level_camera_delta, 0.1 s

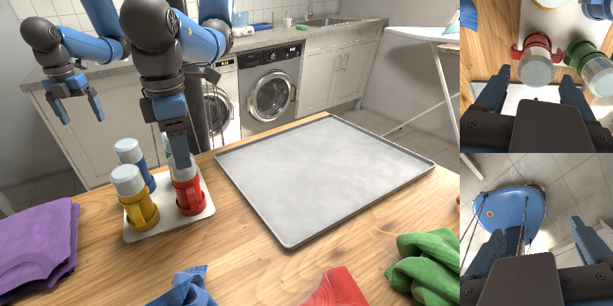R -459 280 609, 0 100 0, -100 0 -7, 94. L -117 254 369, 0 100 0, -31 0 95, 71. Base. Camera 423, -4 58 81, 100 7 0

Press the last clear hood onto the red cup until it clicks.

R500500500 L512482507500496500500 B500500500
